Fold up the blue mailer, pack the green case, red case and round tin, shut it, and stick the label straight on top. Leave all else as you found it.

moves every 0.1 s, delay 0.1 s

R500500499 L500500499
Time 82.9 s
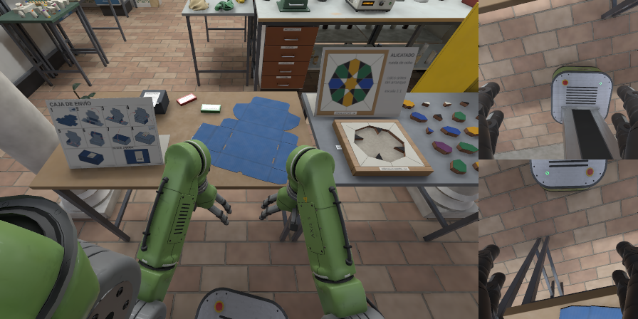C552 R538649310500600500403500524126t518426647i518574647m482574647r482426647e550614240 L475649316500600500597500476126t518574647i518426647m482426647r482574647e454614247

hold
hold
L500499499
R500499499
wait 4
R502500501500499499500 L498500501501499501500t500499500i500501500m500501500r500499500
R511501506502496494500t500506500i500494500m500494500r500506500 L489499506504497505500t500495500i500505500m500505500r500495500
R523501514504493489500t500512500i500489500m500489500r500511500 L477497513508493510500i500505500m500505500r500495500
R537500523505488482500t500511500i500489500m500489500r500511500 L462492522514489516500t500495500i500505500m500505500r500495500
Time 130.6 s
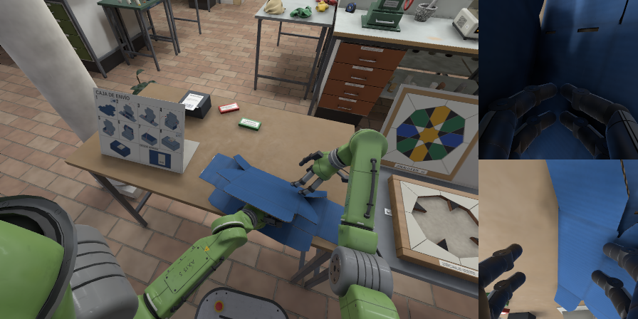C552 R558654351459589521454499411095t518452647i518564644m482548647r482452646e563622267 L528664330552559561489576436003t518509646i518491647m482491647r482510648e440622239

R507497516i500517494
R509498519i500503499 Lr500538504
R511500521i500491504 Lr500537504
R512503521i500483506
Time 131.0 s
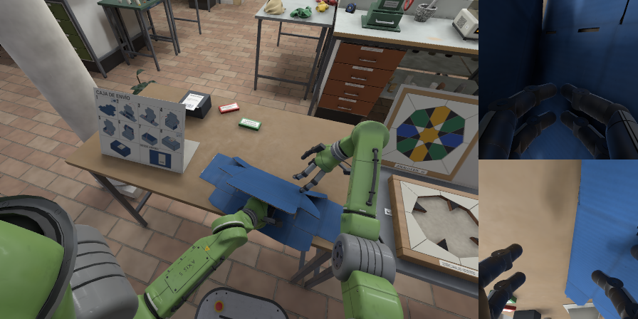C551 R562653359458588521453499412112t518452647i518581639m482548647r482452646e566619275 L528664330552559561489576436003t518509646i518490647m482491647r482510648e440622239

R516507523i500478506 Lr500536503
R519508524i500477505
R514506516i500481503
R506503507i500487502 Lr500536504
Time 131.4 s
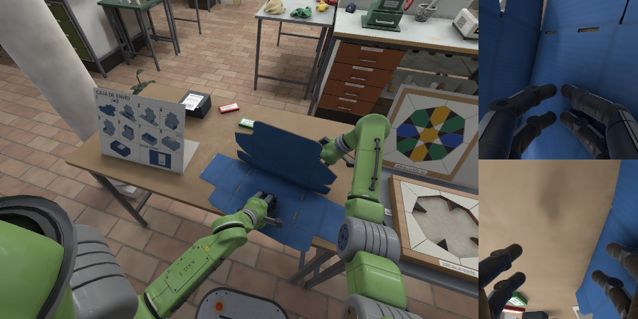C552 R568655366458588522453499412087t518452647i518555646m482548647r482452646e570615282 L528664330552560561489576435003t518509646i518490647m482491647r482509647e440622239

hold
Lr500536504
hold
hold
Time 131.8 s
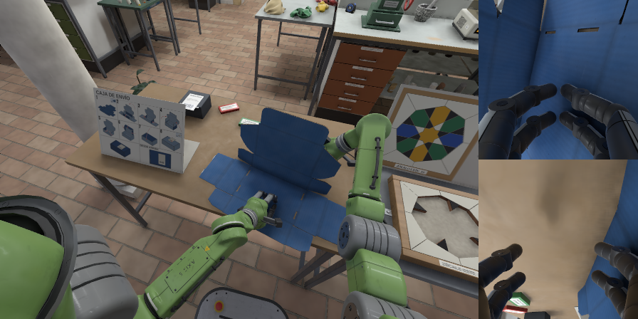C551 R568655367459588522453500412080t518452647i518548647m482548647r482452646e570615282 L528664330552559561489576436003t518509646i518490647m482491647r482509647e440622239

hold
R501503504
Lr500535504
hold
R501502501
hold
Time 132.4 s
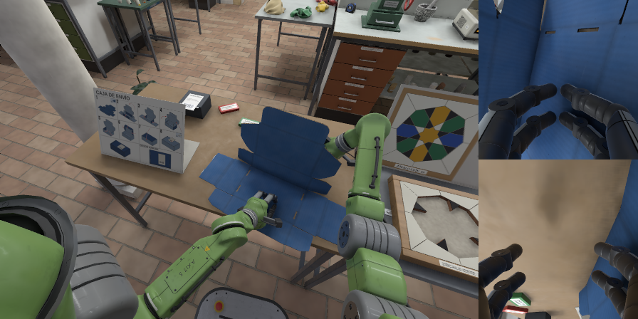C551 R569655367459588522453500412080t518452647i518548647m482548647r482452646e570615283 L528664330552559561489576435003t518509646i518490647m482491647r482509647e440622239

hold
R505501502500501500500
R511501502500502500500
R516501504
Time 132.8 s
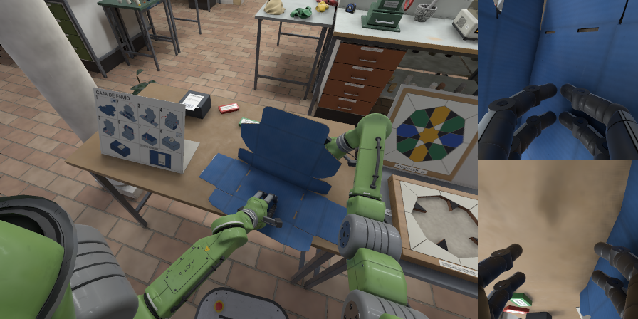C551 R571655367459588523451500413080t518452647i518548647m482548647r482452646e571615283 L528664330552559561489576435003t518509646i518490647m482491647r482509647e440622239

R519500505
R513500505
hold
Lr500536505
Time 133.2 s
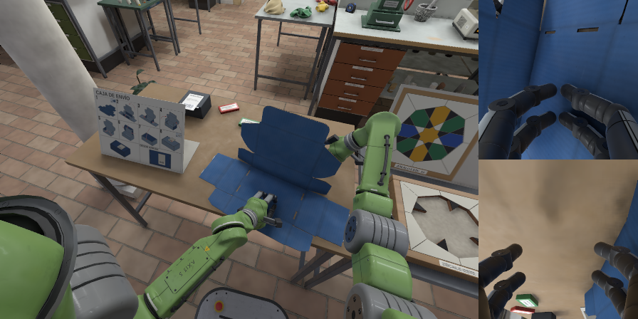C551 R576655368459588523451500413080t518452647i518548647m482548647r482452646e573613284 L528664330552560561489576435003t518509646i518490647m482491647r482508647e440622239

R501501501
R502501501t500499499i500498500m500498500r500503500
R512502497t500505498i500492495m500492495r500508495 L498513500
R524502491t500510492i500488489m500488489r500512489 L498507500
R535501486t500510491i500487485m500487485r500513485e507499496 L499501500e498507497
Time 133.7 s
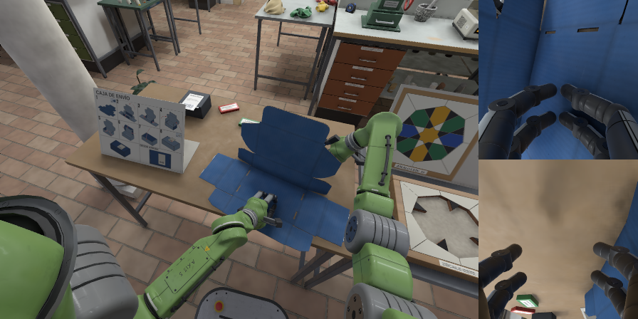C552 R578655368459588523451500413076t518453646i518545646m482545646r482455645e574613284 L528664330552560561489576435003t518509646i518490647m482491647r482509647e440622239

R539500484t500509489i500490489m500490489r500510489e517498494 L499496499r500532503
R537499484t500509490i500496494m500496494r500504494 L498498497r500527502
R532498485t500507496i500499500m500499500r500501500 Lr500521502
R519499490t500506501i500488495m500489495r500512495e508496498 Lr500514501e498505499
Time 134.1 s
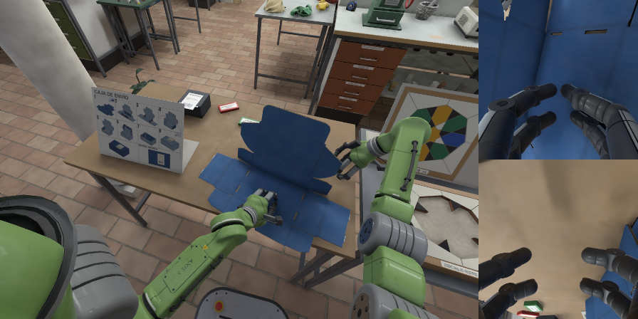C552 R594654360459588523451500413046t518469632i518531631m482530631r482470631e582612279 L527660329552559561489576436003t518509646i518490647m482491647r482524650e439622237

R507500496t500496503i500499500m500499500r500501500 L498504498r500511501
Rt500499498 Lr500507501
Lr500505501
Lr500502501
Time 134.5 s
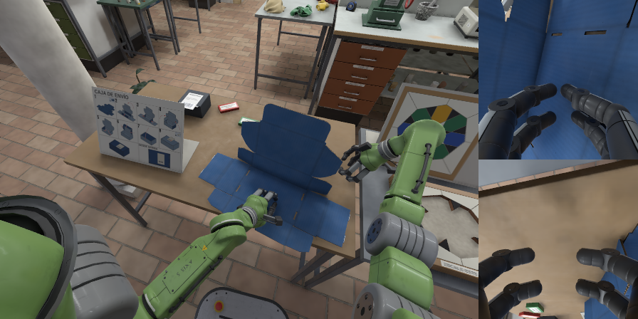C552 R598654358459588523451500413043t518469633i518528631m482528631r482472630e583611279 L527660329553559561490576436003t518510646i518490647m482491647r482524650e439623237

Ri500501500m500501500 Lr500499501
R499499499r500499500 Lr500497500
R498498498 Lr500495500
Lr500494499
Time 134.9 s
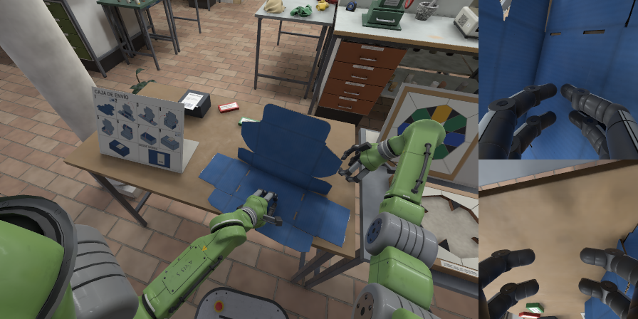C552 R598654358459588523451500413044t518470631i518530631m482529631r482471631e583611279 L527661329552559561490576435003t518510646i518490647m482491647r482520650e439623237

R499499498 Lr500494498
Lr500493498
Lr500494498
R499499499
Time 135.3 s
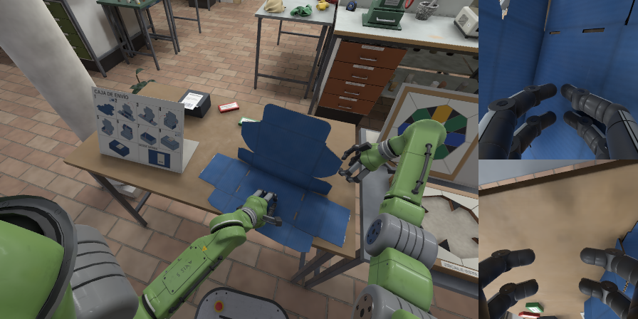C552 R597654358459588523451500413044t518470631i518530631m482530631r482470631e582611279 L527661329552559561490576435003t518510646i518490647m482491647r482512648e439623237

R499497499e500498500 L499497499r500498499e500497501
R499491499e500493500 L499491499e501492501
R499483499e500488501 L500484499e501488501
R499481499e500486501 L500482499e501487501
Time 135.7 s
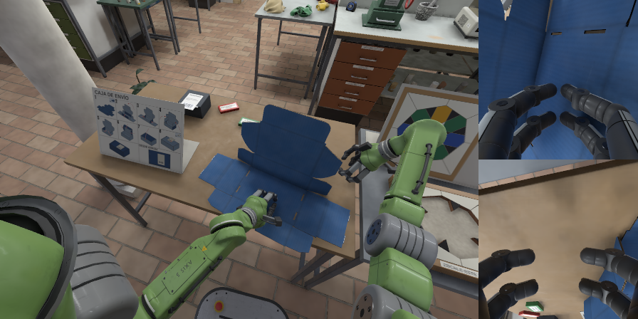C552 R597653357459588523451500413044t518470631i518530631m482530631r482470631e582610279 L527660329552559561490576435003t518509646i518490647m482491647r482509647e439622237

R499484499e500486501 L499484499e501488501
R500487499e500487500 L499487499e501488501
R500488499e500487500 L500488500e501488501
R500487500e500487500 L500487499e501487501
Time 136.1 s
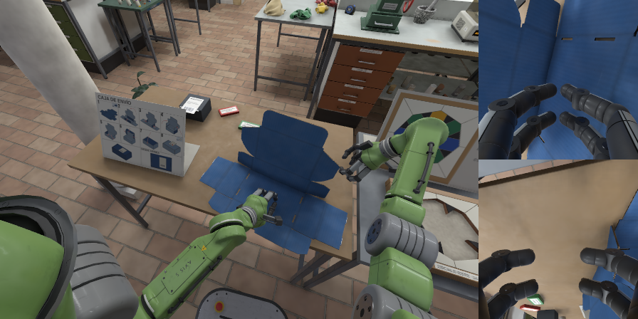C552 R597652358459588523451500413044t518470631i518530631m482530631r482470631e583610279 L527659329552559561490576435003t518509646i518490647m482491647r482509647e439622237

R499486499e500487500 L499486499e500487501
R499485499e499487500 L499486499e500487500
R499487499e499488500 L499488499e501488501
R499488499e500488500 L499488499e501488501
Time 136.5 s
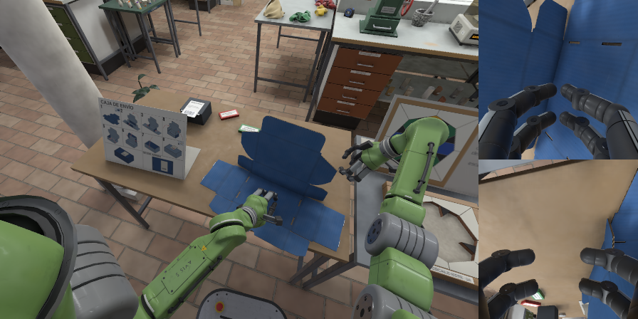C552 R597652358459588523451500413044t518470631i518530631m482530631r482470631e582610279 L527659329552559561490576435003t518509646i518490647m482491647r482509647e439622237

R499487499e500487500 L499487499e501488501
R499487499e500487500 L500487500e501488501
R500487499e500488500 L500488499e501488501
R500487499e500488501 L499487499e501488501
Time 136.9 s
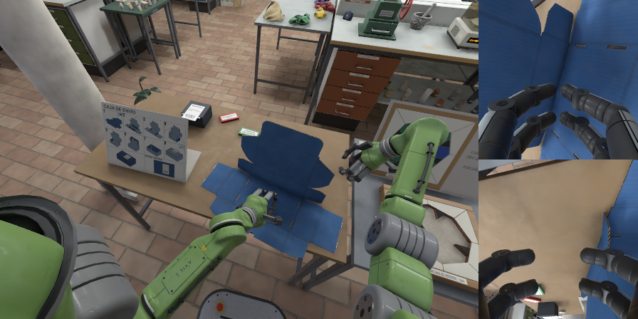C552 R597652357459588523451500413044t518470631i518530631m482530631r482470631e582610279 L527659329552559561490576435003t518509646i518490647m482491647r482509647e439622237

R499488499e500488500 L499488499e500488500
R499487499e499487500 L499488499e501488501
R499486499e500487501 L499487499e501487501
R499486500e500487501 L499486499e501487501
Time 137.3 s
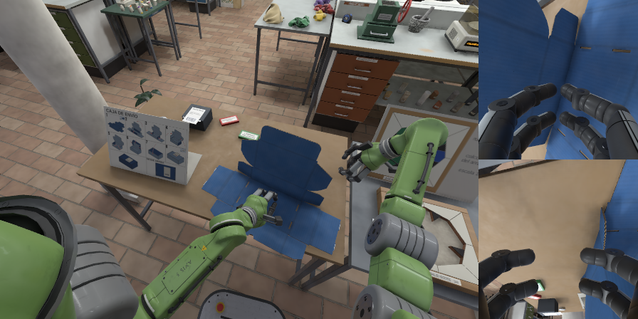C552 R597652357459588523451500413044t518470631i518530631m482530631r482470631e582610279 L527660329552559561490576435003t518509646i518490647m482491647r482509647e439622237

R499487499e500488500 L500487499e501488501
R499488499e500488500 L500488499e501488501
R500488499e500488500 L499489499e501488501
R500492499e500490500 L499492499e501489500
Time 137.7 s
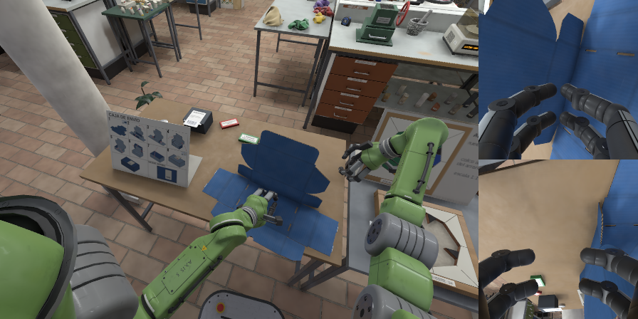C552 R597652358459588523451500413044t518470631i518530631m482530631r482470631e582610279 L527660329552559561490576435003t518509646i518490647m482491647r482509647e439622237

Re499494500 Le501493501
R499499499
hold
hold
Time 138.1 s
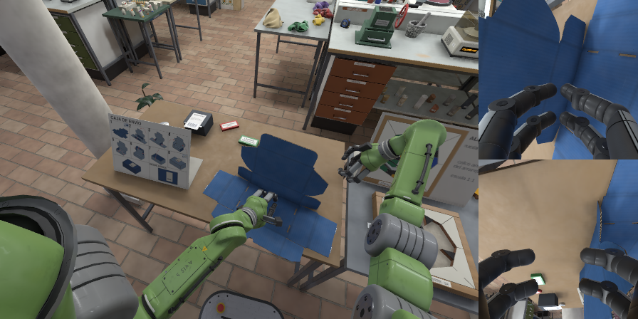C552 R597654358459588523451500413044t518470631i518530631m482530631r482470631e582611279 L527661329552559561490576435003t518509646i518490647m482491647r482509647e439623237

hold
B499504493
R499499499 B496513478
B493525460
B491533447
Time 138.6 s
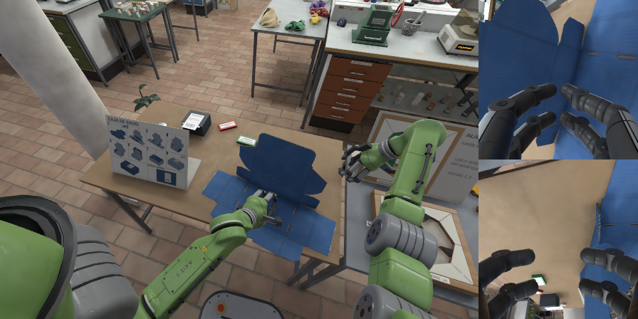C552 R596654357459588523451500413044t518470631i518530631m482530631r482470631e580611277 L526661328552560561489576435003t518509646i518490647m482491647r482509647e435623237

B490537441
B490535444
B492528455
B496517473
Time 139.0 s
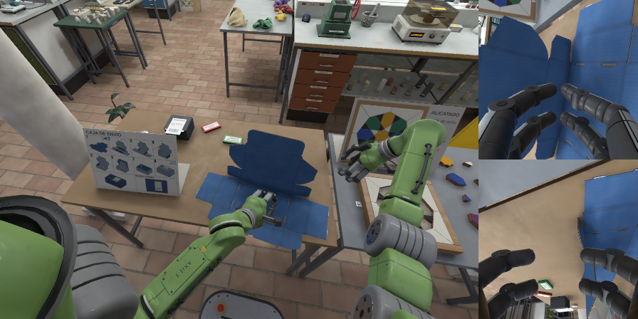C552 R597653358459588523451500413044t518470631i518530631m482530631r482470631e583611279 L527661329553559561490576436003t518509646i518490647m482491647r482509647e439623237

hold
L505501501
hold
hold
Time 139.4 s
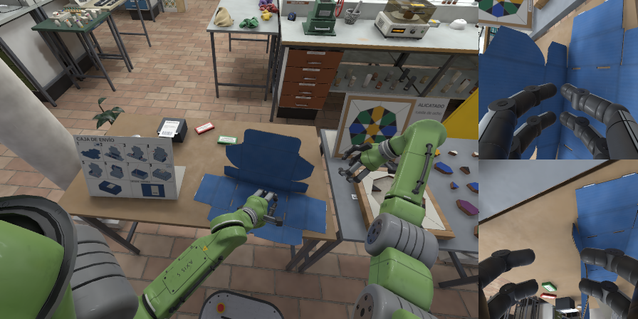C552 R598654357459588523451500413044t518470631i518530631m482530631r482470631e583611278 L527661329552559561490576435003t518509646i518490647m482491647r482509647e439623236

hold
hold
hold
hold
